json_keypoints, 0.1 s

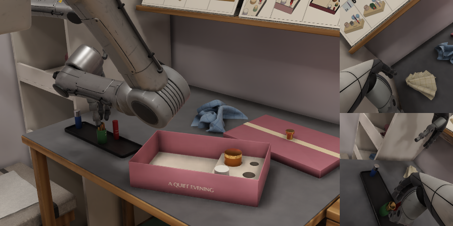R 417 80 83, 0 0 -100, 86 51 0, 33, tips 14 26 134, 26 75 136, 7 76 135, -11 43 72. L 637 227 219, 0 0 -100, -100 0 0, 104, tips 9 10 133, 26 -112 135, 6 -113 135, -11 -44 71. Base. Camera -357 -931 595, 68 64 -37, 68 -74 -3
{"right": {"points": [416.9, 80.5, 203.1, 393.9, 66.5, 83.1, 439.8, 93.7, 83.0], "thumb": [14.5, 26.0, 134.4], "index": [26.0, 75.2, 135.8], "middle": [7.0, 75.8, 135.1], "ring": [-10.9, 43.4, 71.5]}, "left": {"points": [636.9, 227.0, 339.3, 574.8, 226.9, 219.4, 698.5, 226.9, 219.2], "thumb": [8.7, 10.1, 133.0], "index": [25.8, -112.4, 134.9], "middle": [6.5, -112.6, 135.3], "ring": [-10.7, -43.6, 71.4]}, "base": [0.0, 0.0, 0.000]}

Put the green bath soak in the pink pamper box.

{"right": {"points": [417.2, 79.6, 183.3, 394.4, 66.0, 63.3, 440.3, 93.1, 63.3], "thumb": [14.2, 26.0, 134.4], "middle": [6.3, 75.9, 135.1], "ring": [-10.1, 43.4, 71.2]}, "left": {"points": [636.9, 226.8, 339.3, 574.9, 226.8, 219.4, 698.6, 226.8, 219.2], "thumb": [8.8, 9.9, 133.1], "index": [25.9, -112.5, 134.8], "ring": [-10.6, -43.2, 71.5]}, "base": [0.0, 0.1, 0.000]}
